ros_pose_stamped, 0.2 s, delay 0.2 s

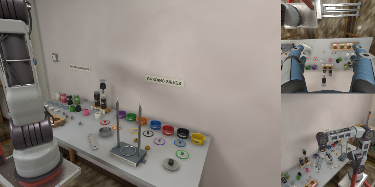R 436 326 476, 0 0 -100, 0 100 0, 126, tips 18 -74 147, 18 74 147, -18 74 147, -18 -74 147. Base. Camera 8 -618 599, 83 46 -32, 50 -87 3
pose: {position: {x: 0.4355, y: 0.3256, z: 0.4757}, orientation: {x: 0.000, y: 1.000, z: 0.000, w: 0.000}}
gripper: {position: 0.1261}
thumb: {thumb_x: 0.0184, thumb_y: -0.0738, thumb_z: 0.1467}
index: {index_x: 0.0184, index_y: 0.0736, index_z: 0.1467}
middle: {middle_x: -0.0184, middle_y: 0.0736, middle_z: 0.1467}
ring: {ring_x: -0.0184, ring_y: -0.0736, ring_z: 0.1467}
base: {forward: 0.0000, left: 0.0000, turn_left: 0.000}

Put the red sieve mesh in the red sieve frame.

base: {forward: 0.0000, left: -0.0091, turn_left: 0.000}
